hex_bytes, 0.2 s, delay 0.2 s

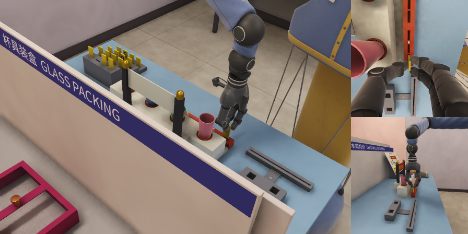R 227 848 954, 0 100 3, 69 -2 72, 0, tips 0 -12 176, 15 10 178, -15 11 178. Base. Camera 942, 4 65 76, 100 -6 0

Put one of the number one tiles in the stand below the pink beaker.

800806849800800800FFF800800800800800800800800800800800800
